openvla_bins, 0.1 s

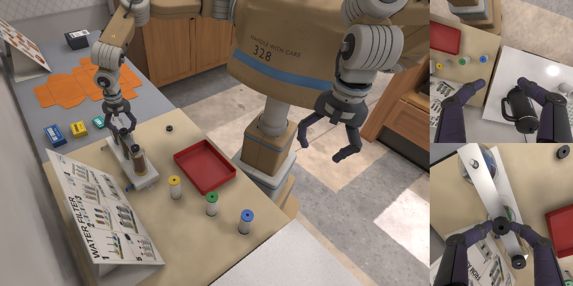R -345 -47 1011, -3 69 72, 98 -13 17, 25, tips 0 -21 145, 0 20 146. L 232 15 586, -3 69 72, 83 42 -37, 54, tips 0 35 146, 0 -35 147. Base. Camera 888, 4 -69 -72

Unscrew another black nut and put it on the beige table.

128 128 128 129 98 98 21 128 128 128 128 128 128 128 128 128 128 128 128 109 128 128 128 128 128 128 128 128 128
